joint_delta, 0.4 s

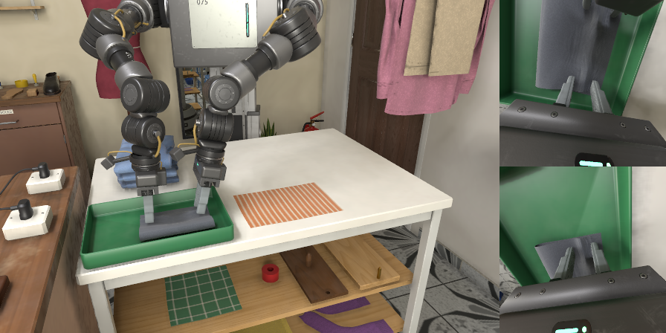R joints 85 4 -125 56 -57 9 39, 634 -147 847, 8 -5 -100, -94 -34 -6, 32. L joints 83 -4 -121 64 -44 3 -89, 593 -28 848, 14 -23 -96, -94 -33 -6, 31. Torso joints 811. Base. Camera 1400 148 1313, -91 -6 -41, -5 100 -2

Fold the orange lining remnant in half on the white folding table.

R500491496481490518492519 L502499502497496510500519 B500500500
